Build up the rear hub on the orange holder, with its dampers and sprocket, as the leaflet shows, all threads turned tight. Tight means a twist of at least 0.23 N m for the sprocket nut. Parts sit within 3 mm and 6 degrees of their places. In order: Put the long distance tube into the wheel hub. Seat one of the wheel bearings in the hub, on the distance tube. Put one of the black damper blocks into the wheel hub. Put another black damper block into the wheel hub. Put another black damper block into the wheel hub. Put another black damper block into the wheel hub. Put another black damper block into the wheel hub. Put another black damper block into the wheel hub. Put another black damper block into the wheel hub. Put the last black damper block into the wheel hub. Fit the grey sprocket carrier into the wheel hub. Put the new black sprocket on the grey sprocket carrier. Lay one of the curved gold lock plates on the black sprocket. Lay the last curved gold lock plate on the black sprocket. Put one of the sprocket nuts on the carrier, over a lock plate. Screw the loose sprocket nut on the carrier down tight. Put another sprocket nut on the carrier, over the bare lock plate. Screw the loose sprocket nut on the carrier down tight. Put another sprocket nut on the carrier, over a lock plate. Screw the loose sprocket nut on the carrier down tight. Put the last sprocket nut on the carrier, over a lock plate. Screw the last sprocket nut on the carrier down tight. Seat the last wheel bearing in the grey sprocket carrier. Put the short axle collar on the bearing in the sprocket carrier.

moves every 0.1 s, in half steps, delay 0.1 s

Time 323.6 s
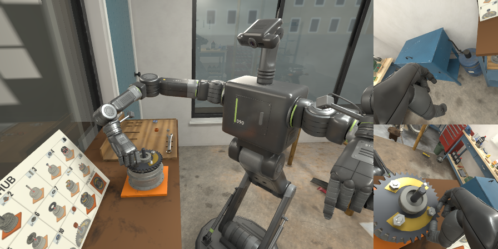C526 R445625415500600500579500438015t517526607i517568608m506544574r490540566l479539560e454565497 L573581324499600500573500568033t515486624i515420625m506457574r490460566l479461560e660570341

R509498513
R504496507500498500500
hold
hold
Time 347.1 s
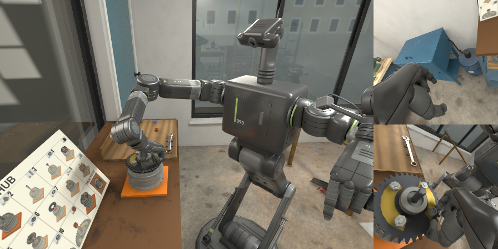C526 R468625416499600500567501575012t518528606i518566608m506544574r490540566l478539560e457561469 L573581324499600501573500568033t515486624i515420625m506457574r490460566l479461560e660570341

R502498539e494492532
R484500539e495494530
R470500529
R457502517
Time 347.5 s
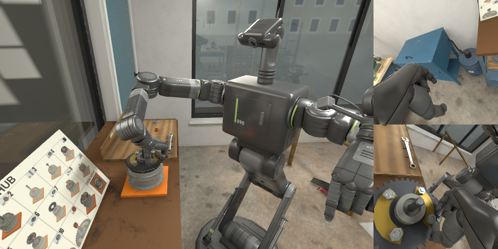C526 R467625420500600499566501575013t509527607i518566608m506544574r490540566l478539560e456559474 L573581323499600501573500568033t515486624i515420625m506457574r490460566l479461560e660571341

R456502502t510502499
R471502483t508503498
R496498466t502501500
R518498464t499500500
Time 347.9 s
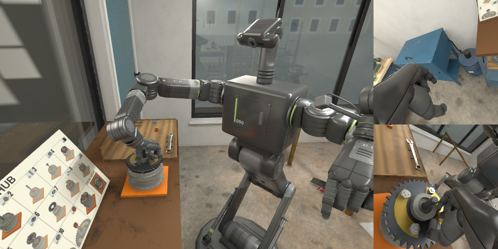C526 R461625419500600500567500574011t520529606i518566608m506544574r490540566l478539560e456561470 L572580325499600500573500568033t515486624i515420625m506457574r490460566l479461560e659571341

R531498473
R536498482t498499500
R527498491
Ri500498499
